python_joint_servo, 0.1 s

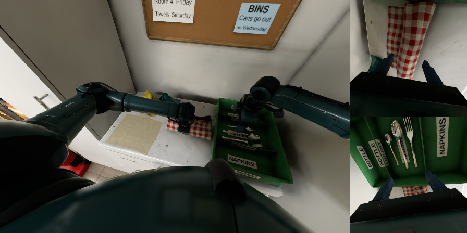R joints 77 35 -85 96 68 -83 -29, 517 -141 157, 21 -1 -98, -98 -2 -21, 83. L joints 68 29 -94 105 -140 77 -7, 479 80 85, 44 0 -90, -90 1 -44, 76. Torso joints 507. Base. Camera 103 24 582, 62 20 -75, 31 -95 0
right.servo_j([1.340, 0.609, -1.487, 1.671, 1.184, -1.447, -0.514])
right.gripper.move(0.083)
left.servo_j([1.179, 0.514, -1.634, 1.839, -2.435, 1.351, -0.124])
left.gripper.move(0.076)
torso.move(0.507)
base.move(0.000, 0.000, 0.000)

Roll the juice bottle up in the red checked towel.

left.servo_j([1.161, 0.508, -1.635, 1.819, -2.456, 1.337, -0.102])
